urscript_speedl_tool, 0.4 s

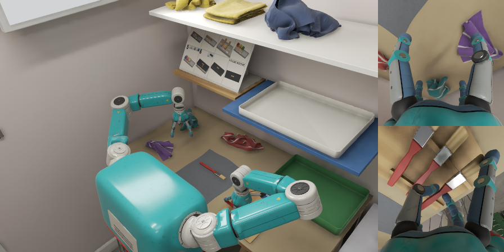R 132 1099 853, 0 100 0, -73 0 -68, 12, tips 0 -13 123, 90 0 114, 0 12 122, -89 0 114. L -123 1012 1351, 0 100 0, -73 0 -68, 126, tips 0 73 123, 73 0 123, 0 -73 123, -73 0 123. Base. Camera 1153, -5 59 80, 100 8 0

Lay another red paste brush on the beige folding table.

speedl(in_tool([-0.167, -0.066, -0.031, 0.00, 0.00, 0.00]), a=5) # right
rq_move(255) # right
set_thumb([0.000, 0.000, 0.000]) # right
set_index([0.000, 0.000, 0.000]) # right
set_middle([0.000, 0.000, 0.000]) # right
set_ring([0.000, 0.000, 0.000]) # right
speedl(in_tool([0.000, 0.000, 0.000, 0.00, 0.00, 0.00]), a=5) # left
rq_move(0) # left
set_thumb([0.000, 0.000, 0.000]) # left
set_index([0.000, 0.000, 0.000]) # left
set_middle([0.000, 0.000, 0.000]) # left
set_ring([0.000, 0.000, 0.000]) # left
set_base([0.000, 0.000, 0.000])
